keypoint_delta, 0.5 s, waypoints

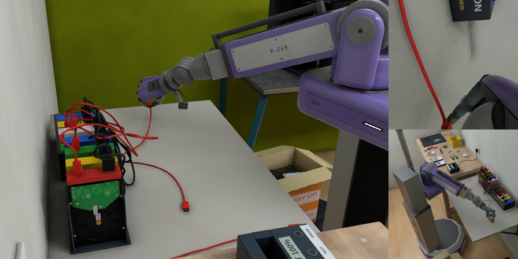R -133 556 1351, -4 69 73, -99 5 -10, 0, tips 15 36 122, 16 62 122, 7 33 73, -8 29 67, -17 30 59. Base. Camera 604, 1 43 90, 100 -2 0

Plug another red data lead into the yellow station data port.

R466392516504563406504563402t501511496i501491498m500500498r499500497l501500499 B500500500
